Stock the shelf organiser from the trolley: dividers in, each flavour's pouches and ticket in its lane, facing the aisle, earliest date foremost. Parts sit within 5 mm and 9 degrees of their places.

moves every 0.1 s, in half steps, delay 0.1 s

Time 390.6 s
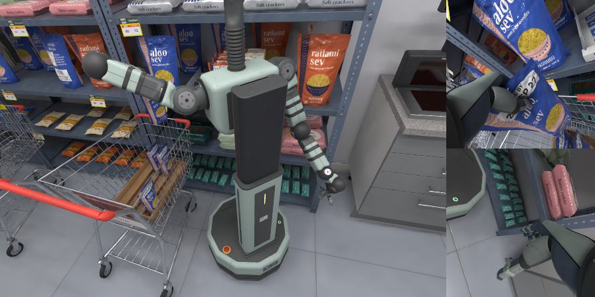C542 R614765442520597488485515598081t513490603i518589604m503590605r489590602e577677472 L401650533499596529540527412005t513470605i518452605m503454605r490457602e394569442

L580440543507536502500
L582440539507536502500
L583440538508536501500
L583440535508538501500
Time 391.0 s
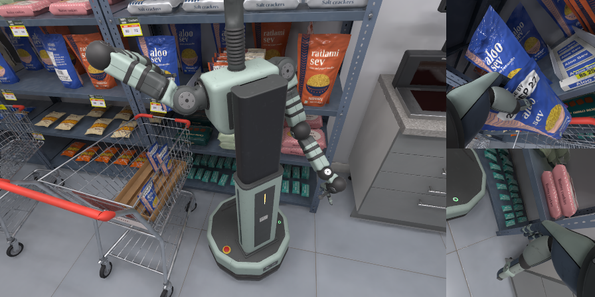C542 R614765442520597488485515598081t513490603i518589604m503590605r489590602e577677472 L418637542506594533514532406005t513470605i518452605m503454605r490457602e398563446

L585440534508538501500
L583444535508536501500
L579450539507532499500
L571458548507526499500
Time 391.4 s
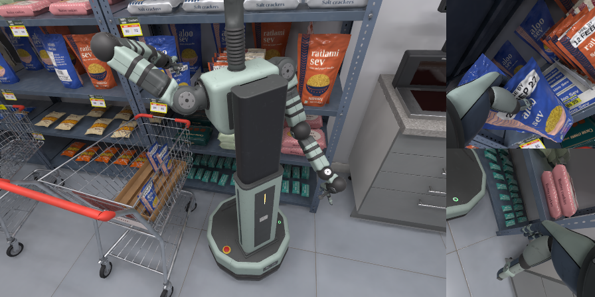C542 R614765442520597488485515598081t513490603i518589604m503590605r489590602e577677472 L436625550515592536490538408005t513470605i518452605m503454605r490457602e402559452

L564466559506522498500
L555478569504516499500e523500569
L545488577503510500500
L535498580502506499500
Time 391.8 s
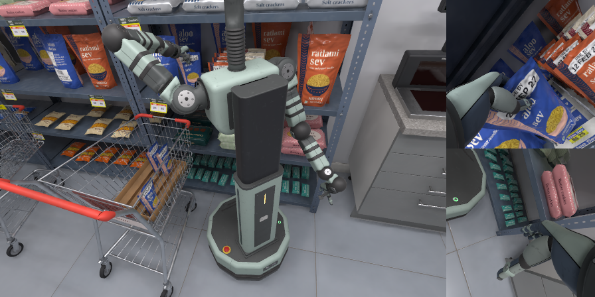C542 R614766442520597488485515598081t513490603i518589604m503590605r489590602e577677473 L447620565519591537478541411004t513470605i518452605m503455605r490457602e408558466

L529504579
L524510576
L522512573
L520514569
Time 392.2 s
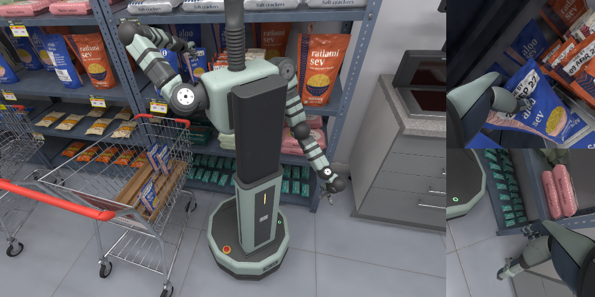C542 R614765442520597488485515598081t513490603i518589604m503590605r489590602e577677473 L453622582520591536477540411004t513470605i518452605m503455605r490457602e415561482

L519514564
L520514562502500499500
L519516564
L518516563
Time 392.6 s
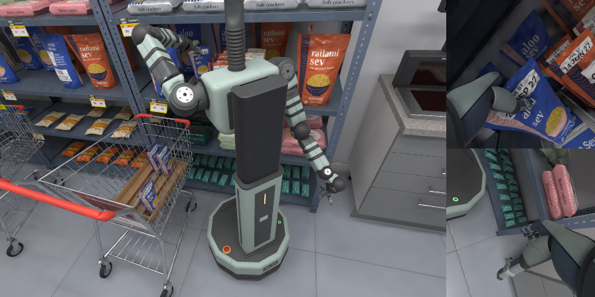C542 R614765442520597488485515598081t513490603i518589604m503590605r489590602e577677473 L457626597521591537478541411004t513470605i518452605m503455605r490457602e422568494

L518514563
L518512560
L518512553
L514510545
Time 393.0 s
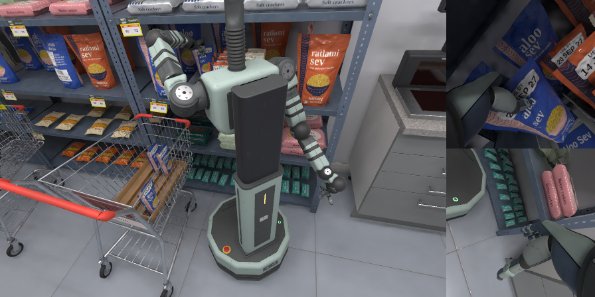C542 R614766442520597488485515598081t513490603i518589604m503590605r489590602e577677473 L460629611520591537478541411004t513470605i518452605m503455605r490457602e430577505

L511508535
L508504525
L504502515
L501500507
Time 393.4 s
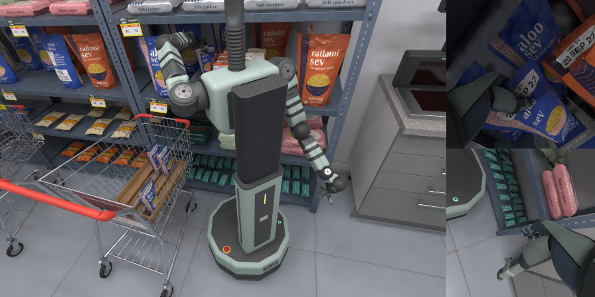C542 R615766442520597488485515598081t513490603i518589604m503590605r489590602e577677473 L462631617520591537478541412004t513470605i518452605m503455605r490457602e435583509

hold
hold
hold
hold
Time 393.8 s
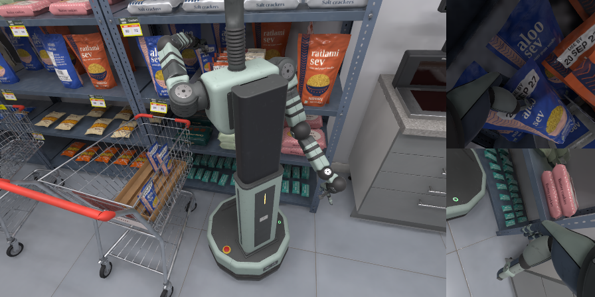C542 R614766442520597488485515598081t513490603i518589604m503590605r489590602e577677473 L462631618520591537478541412004t513470605i518452605m503455605r490457602e436583510

hold
hold
L496498495
hold
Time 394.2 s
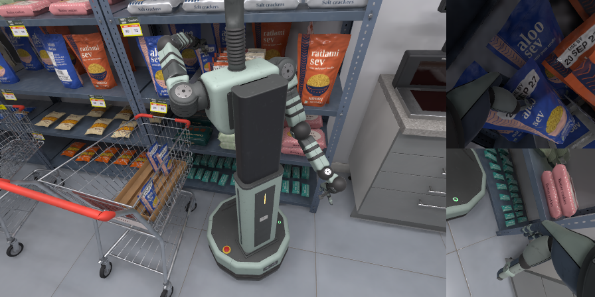C542 R614766442520597488485515598081t513490603i518589604m503590605r489590602e577677473 L462631618520591537478541412004t513470605i518452605m503455605r490457602e435583510

L498496494
hold
hold
hold
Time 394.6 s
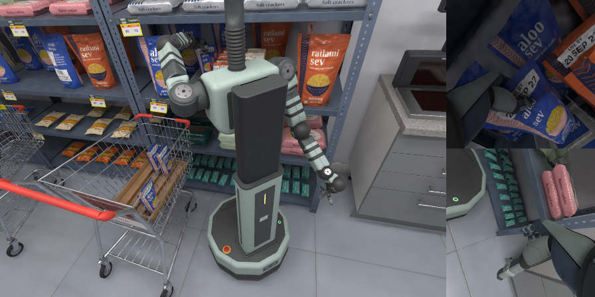C542 R614766442520597488485515598081t513490603i518589604m503590605r489590602e577677473 L462631617520591537478541412004t513470605i518452605m503455605r490457602e435583509

L499500498500502500500
L497500497500504500500
L495502497502508499500
L493502498502512499500
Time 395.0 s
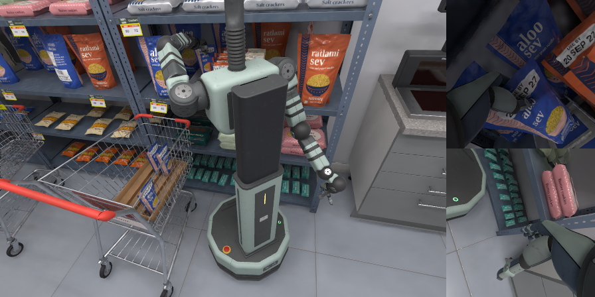C542 R615766442520597488485515598081t513490603i518589604m503590605r489590602e577677473 L462632617521591536475541412004t513470605i518452605m503455605r490457602e435584510

L493506498500514500500
L495510497500516500500
L495512497500518500500
L492514496500516500500
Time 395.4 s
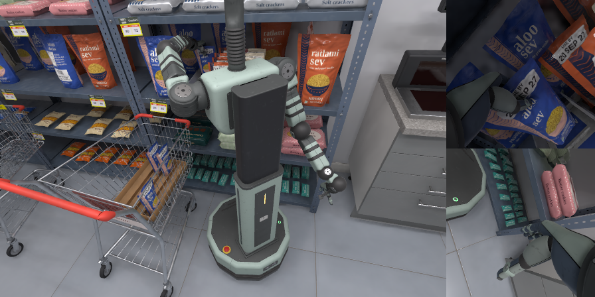C542 R614766442520597488485515598081t513490603i518589604m503590605r489590602e577677473 L461634617525591534465541416004t513470605i518452605m503455605r490457602e433590511

L495516497500512500500
L495516497500508500500
L497514497502506499500
L499512498
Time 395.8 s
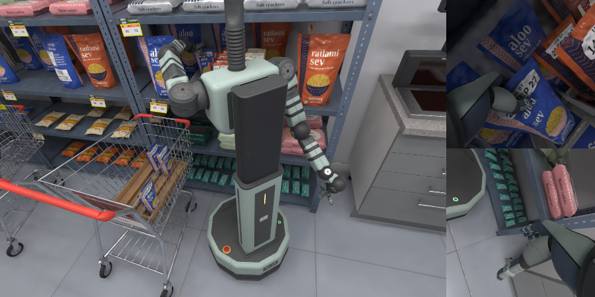C542 R614766442520597488485515598081t513490603i518589604m503590605r489590602e577677473 L460638617528591532459541419004t513470605i518452605m503455605r490457602e433595513

L501510502
L505508503500500500500
L507504505
L506500508
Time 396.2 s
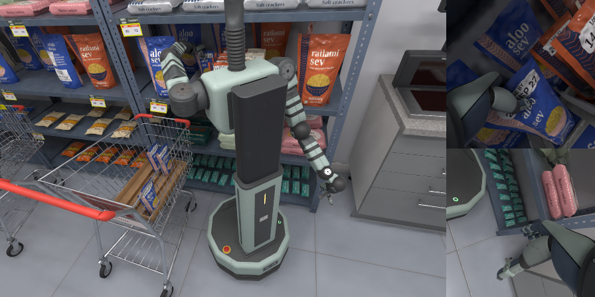C542 R614765442520597488485515598081t513490603i518589604m503590605r489590602e577677473 L461640619528591532459541419004t513470605i518452605m503455605r490457602e435598514

L508500509
L506500508
L505498506
L503498503
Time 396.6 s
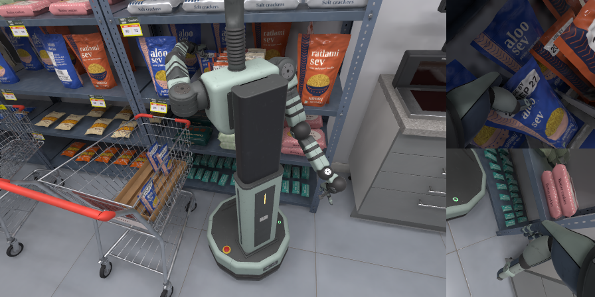C542 R615766442520597488485515598081t513490603i518589604m503590605r489590602e577677473 L462640621528591532459541419004t513470605i518452605m503455605r490457602e440603516

hold
hold
hold
hold
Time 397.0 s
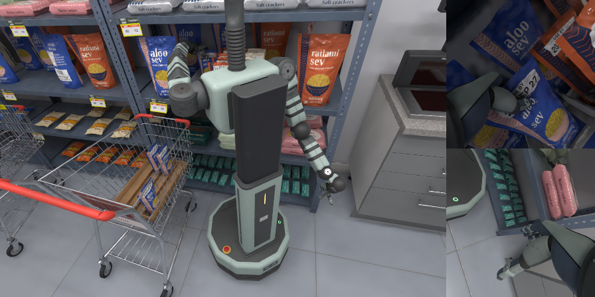C542 R614766442520597488485515598081t513490603i518589604m503590605r489590602e577677473 L462640621528591532459541419004t513470605i518452605m503455605r490457602e440604516

hold
hold
Lt499501500i500498500m500496501r499496500
Lt499507500i500492500m500490501r500490500
Lt499510500i500489500m500487500r500487500
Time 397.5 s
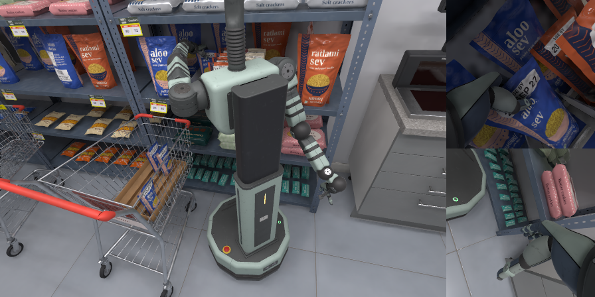C542 R614766442520597488485515598081t513490603i518589604m503590605r489590602e577677473 L462640622528591532459541419006t513470605i518451605m503453605r489455602e440604516

Lt499510500i500490500r501491499
Lt500506500i500495500r500491500
Lr500495500
hold
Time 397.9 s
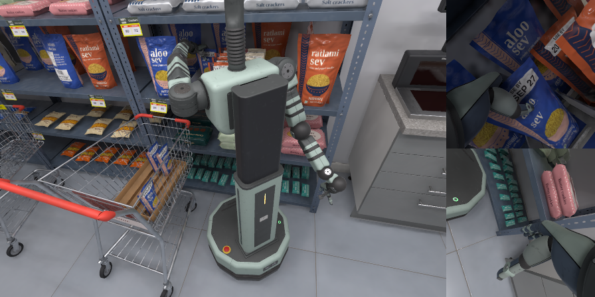C542 R614766442520597488485515598081t513490603i518589604m503590605r489590602e577677473 L462640622528591532459541419027t512480605i518441605m503442605r490443602e440604516

Lm500499500r500498500
L500490497502496499500t500504500i500496500m500496500r500496500
L499480496502494499500t500505500i500495500m500494500r500494500
L498466494504488499500t500505500i500495500
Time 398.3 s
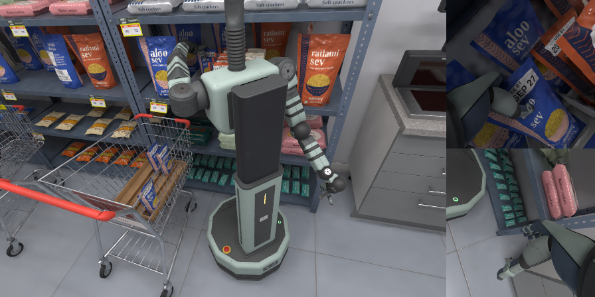C542 R614766442520597488485515598081t513490603i518589604m503590605r489590602e577677473 L463639622528590533460542418030t513482605i518439605m503439605r490439602e439601515

L499454493509484498500
L499444493510480497500
L498442488509480498500
L494446474506482501500
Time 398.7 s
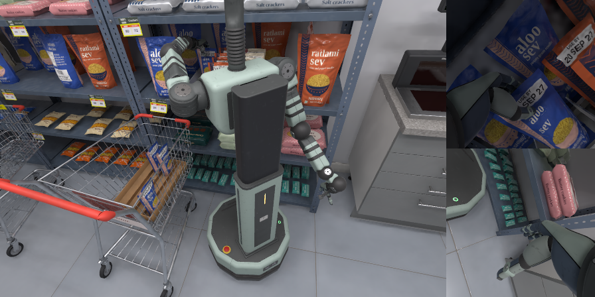C542 R614766442520597488485515598081t513490603i518589604m503590605r489590602e577677473 L462629621525588541471547417038t512486605i518435605m503435605r490435602e435587511

L489458455501486502500
L480470431498492504500e458430449
L474478415495496507500
L472484406492496506500
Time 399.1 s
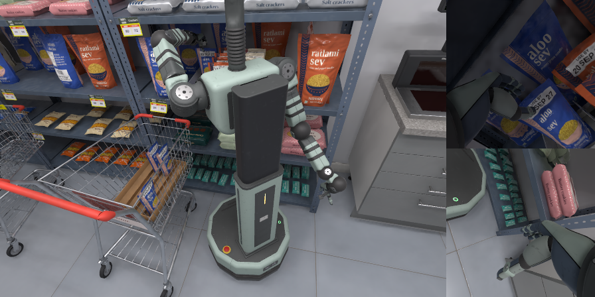C542 R615766442520597488485515598081t513490603i518589604m503590605r489590602e577677473 L459621610519588544478547415038t512486605i518435605m503435605r490435602e427571500

L471486402491496508500
L474488402489498509500
L474488402489498509500
L474488410491498508500
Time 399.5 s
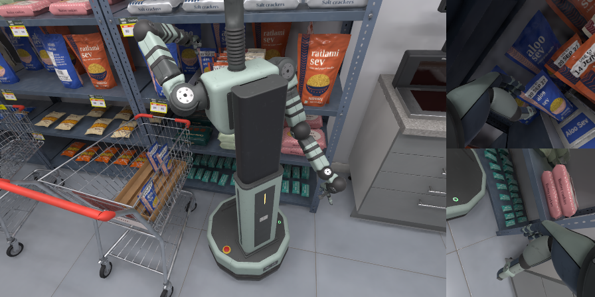C542 R614766442520597488485515598081t513490603i518589604m503590605r489590602e577677473 L454618590513591538478540411038t512486605i518435605m503435605r490435602e421559484

L477490423494498508500
L484494443494500505500
L491494464495500504500
hold
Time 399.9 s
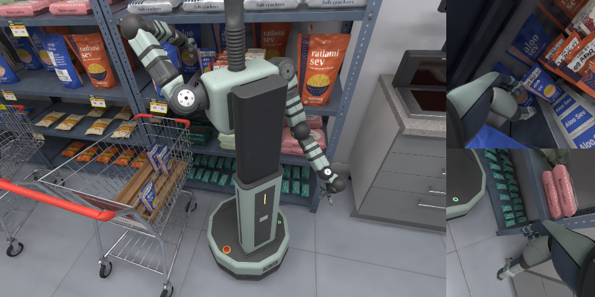C542 R614765442520597488485515598081t513490603i518589604m503590605r489590602e577677473 L450616575509593534477536409038t512486605i518435605m503435605r490435602e419553474

L499500496
hold
hold
hold
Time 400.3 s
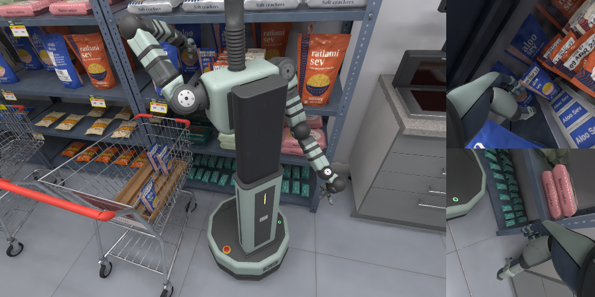C542 R614765442520597488485515598081t513490603i518589604m503590605r489590602e577677473 L449616574508594534477535409038t512486605i518435605m503435605r490435602e419553474

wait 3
L495506494500498500500
L485512489499496498500
L472522479497492500500
L462534469496488501500
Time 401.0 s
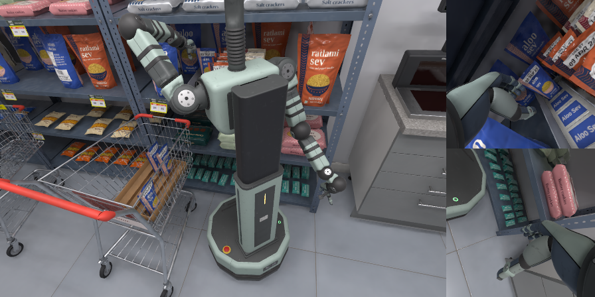C542 R614766442520597488485515598081t513490603i518589604m503590605r489590602e577677473 L447618573508594533479534408038t512486605i518435605m503435605r490435602e417554472

L448546460496486501500e468512477
L438554453496482501500
L431560448493480501500
L430562446493480501500
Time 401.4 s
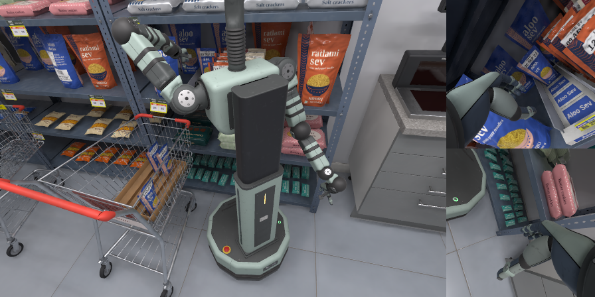C542 R614765442520597488485515598081t513490603i518589604m503590605r489590602e577677473 L436629564504595531490531405038t512486605i518435605m503435605r490435602e410556467

L430564446493480501500
L431562445493480501500
L433562444493478501500
L433562441494478499500
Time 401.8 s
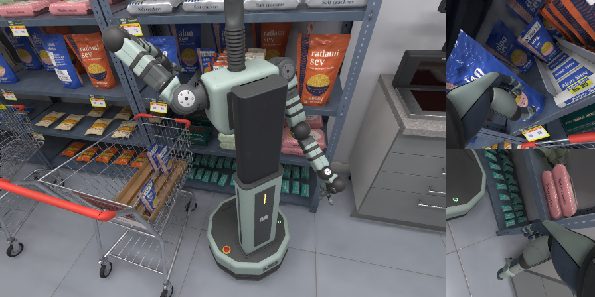C542 R614765442520597488485515598081t513490603i518589604m503590605r489590602e577677473 L421643552499597525504525403038t512486605i518435605m503435605r490435602e403561461

L438562437494478499500
L441564435492478499500e466534468
L447562432492476499500e468534467
L447562430492476499500
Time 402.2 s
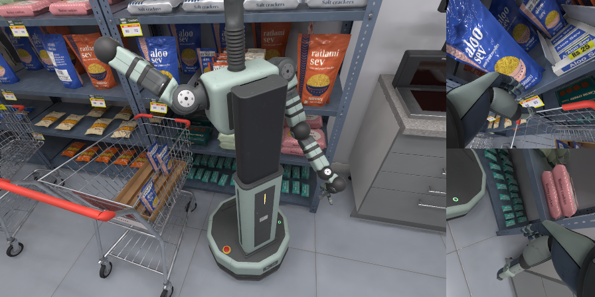C542 R614765442520597488485515598081t513490603i518589604m503590605r489590602e577677473 L408657538497598520521520404038t512486605i518435605m503435605r490435602e396568454

L449562428493476498500
L450562427492476496500
L452562426492476496500
L453560425493474498500
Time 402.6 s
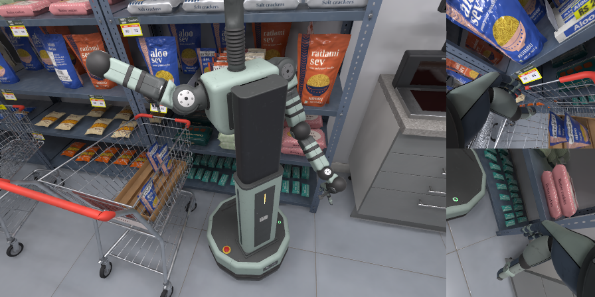C542 R614765442520597488485515598081t513490603i518589604m503590605r489590602e577677473 L397671522496599513538514409038t512486605i518435605m503435605r490435602e390576445

L456558422492474496500
L459556419492472496500
L461556415492472496500
L463554414491472495500
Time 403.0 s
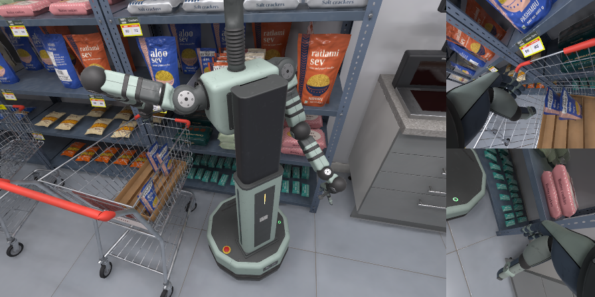C542 R614765442520597488485515598081t513490603i518589604m503590605r489590602e577677473 L388683505497600507556508417038t512486605i518435605m503435605r490435602e387584435

L468554415492470494500e498514476
L470554413493470495500e499506496
L474552410492470494500e499506496
L477550410494468492500e497504505
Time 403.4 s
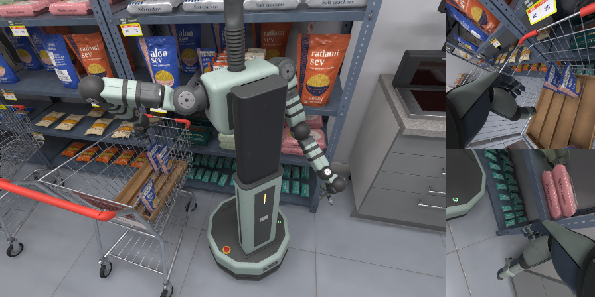C542 R614765442520597488485515598081t513490603i518589604m503590605r489590602e577677473 L382695485501600501572500431038t512486605i518435605m503435605r490435602e387587431

L483548407495468491500e497512505
L486546405494468492500e496516493
L490546410495468491500e496526480
L492550415495470491500
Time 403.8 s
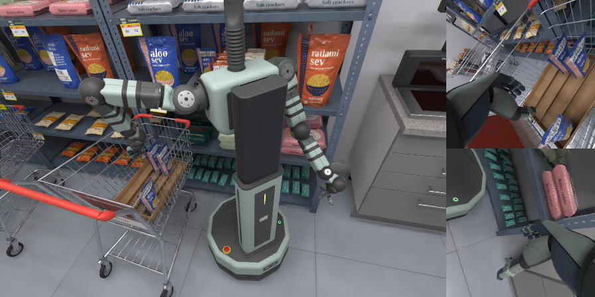C542 R614765442520597488485515598081t513490603i518589604m503590605r489590602e577677472 L379706465507600497587492451038t512486605i518435605m503435605r490435602e386590430

L495554431495476494500
L495556450496482495500
L497552468497488497500
L499544483499494498500
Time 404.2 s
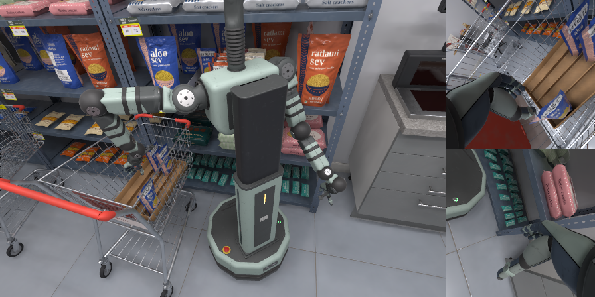C542 R614765442520597488485515598081t513490603i518589604m503590605r489590602e577677472 L378718451513599496593486466038t512486605i518435605m503435605r490435602e385600424

L501530494
L500520500
hold
L501502502
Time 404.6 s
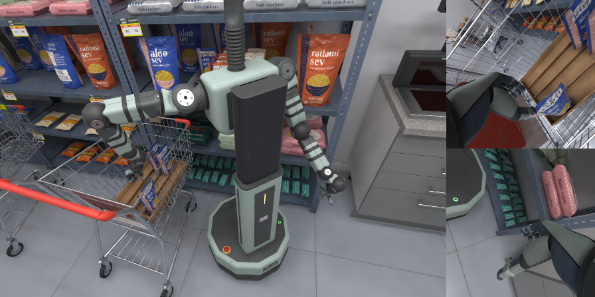C542 R614765442520597488485515598081t513490603i518589604m503590605r489590602e577677472 L378724450514599496593486467038t512486605i518435605m503435605r490435602e386606420

hold
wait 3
L503498503
L504498505
hold
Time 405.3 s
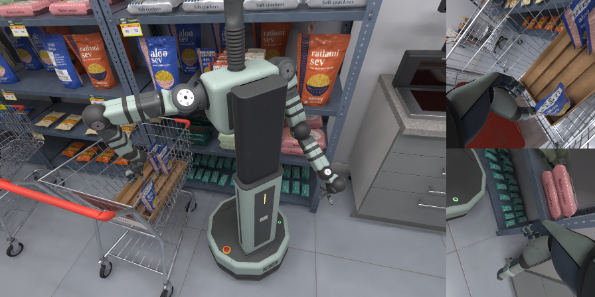C542 R614765442520597488485515598081t513490603i518589604m503590605r489590602e577677472 L378724450513599496593486467038t512486605i518435605m503435605r490435602e386606420

hold
hold
L501508502
L503520503499498498500
L505534506498498494500
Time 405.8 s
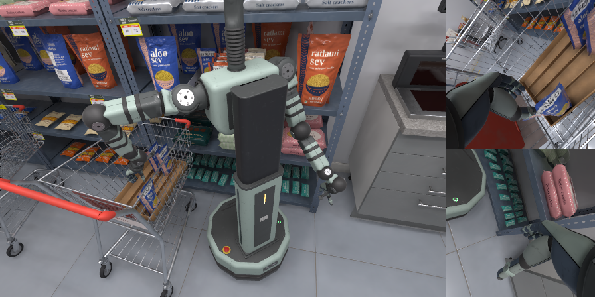C542 R614765442520597488485515598081t513490603i518589604m503590605r489590602e577677472 L378725450514599496593486467038t512486605i518435605m503435605r490435602e386609418

L506546508496498493500
L504552505
L503552503497500497500
L501552502
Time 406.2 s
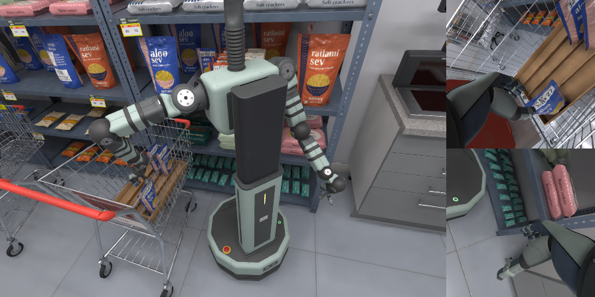C542 R614765442520597488485515598081t513490603i518589604m503590605r489590602e577677472 L379735451518598494593481469038t512486605i518435605m503435605r490435602e391623410

L500550500e523560487
L500548500
L498544501
L501532502
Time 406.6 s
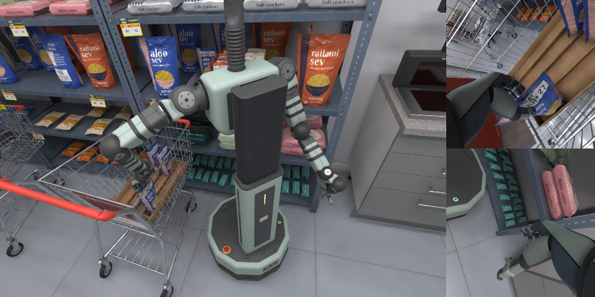C542 R614765442520597488485515598081t513490603i518589604m503590605r489590602e577677473 L379746452519598494593480468038t512486605i518435605m503435605r490435602e396635408

L501520502
L501510502
hold
hold
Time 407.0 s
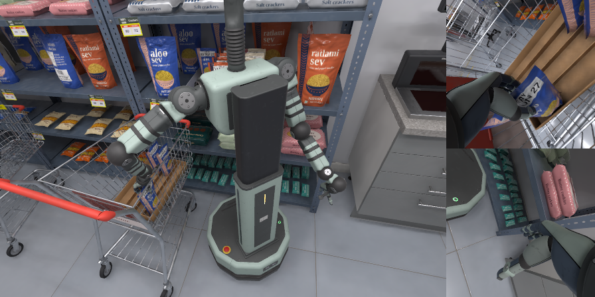C542 R614765442520597488485515598081t513490603i518589604m503590605r489590602e577677473 L379751452519598494593480468038t512486605i518435605m503435605r490435602e398638407

Lt500496500i500502500m500501500r500502500
Lt500493500i500505500m500505500r500505500
Lr500505500
Lt500495500i500505500m500505500r500505500
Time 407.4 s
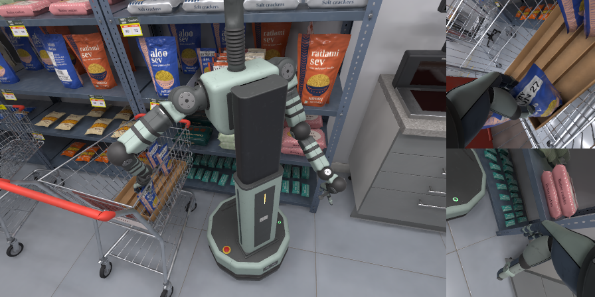C542 R614765442520597488485515598081t513490603i518589604m503590605r489590602e577677473 L379750452519598494593480468029t513481605i518439605m503439605r490439602e398638407

Lt500495500i500505500m500505500r500505500
Li500505500r500505500
Lt500495500i500505500m500505500r500505500
Lt500495500i500506500m500505500r500505500
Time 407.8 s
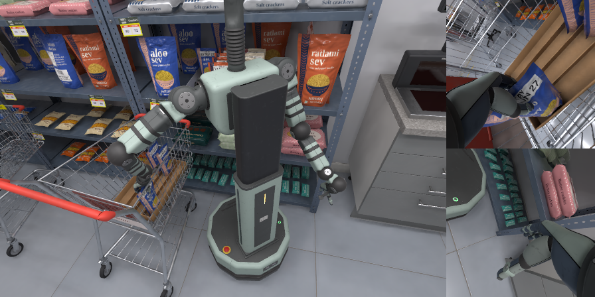C542 R614765442520597488485515598081t513490603i518589604m503590605r489590602e577677473 L379750452519598494593480468021t513477605i518444606m503443605r490444602e398638407

Lt500494500i500506500m500505500r500505500
Lt500493500i500506500m500505500r500506500
Lt500493499i500507499m500505500r500506500
Lm500505500
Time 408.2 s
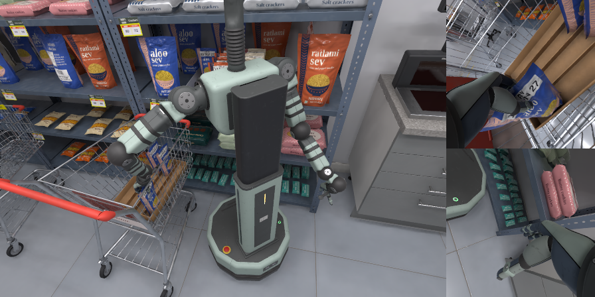C542 R614765442520597488485515598081t513490603i518589604m503590605r489590602e577677473 L379750452518598494593480468012t513473606i518449606m503449606r489450603e398638407

Lt500494498i500504499m500501499r500505499
Lt500494498i500503499m500500499r500505499
Lm500500499
hold
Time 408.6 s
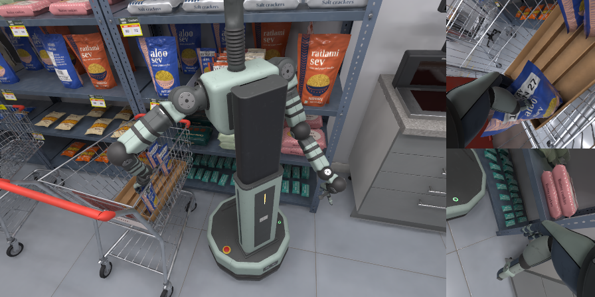C542 R614765442520597488485515598081t513490603i518589604m503590605r489590602e577677473 L379751452519598494593480468007t513470604i518451606m503450605r489454602e398638407

hold
hold
L500492500
L500486500
L501472502
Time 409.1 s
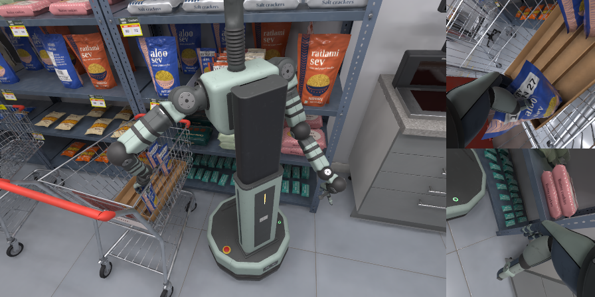C542 R614765442520597488485515598081t513490603i518589604m503590605r489590602e577677473 L379750452518598494593480468006t513470604i518451605m503450605r489455602e397637407

L501458502
L501440502
L503424503
L504414505
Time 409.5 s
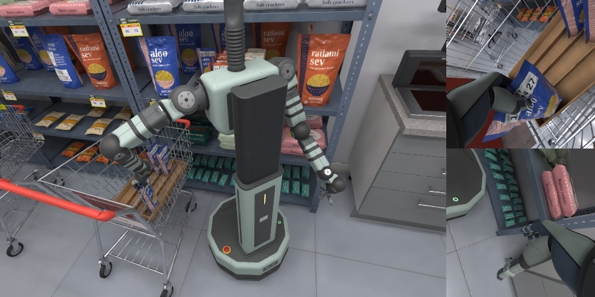C542 R614765442520597488485515598081t513490603i518589604m503590605r489590602e577677473 L379740452518598494593481468006t513470604i518451605m503450605r489455602e391623410

L505408503
L506404501501500502500
L503402500501502504500
L503400500502502506500
